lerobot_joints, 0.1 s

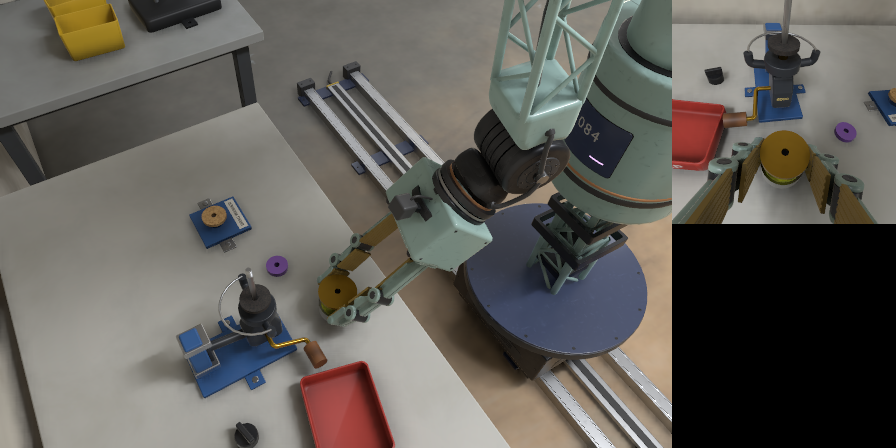R joints -15 49 139 -155 47 5, 725 75 853, 63 -16 -76, -25 -97 0, 56. Torso joints 158. Camera 924 438 1582, -28 -53 -80, -88 47 0
{"j1.pos": -15.0, "j2.pos": 48.5, "j3.pos": 139.1, "j4.pos": -154.5, "j5.pos": 47.3, "j6.pos": 5.3, "grip.pos": 32, "t1.pos": 157.6}

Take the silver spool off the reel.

{"j1.pos": -14.8, "j2.pos": 49.8, "j3.pos": 138.6, "j4.pos": -155.1, "j5.pos": 47.7, "j6.pos": 5.9, "grip.pos": 26, "t1.pos": 157.8}
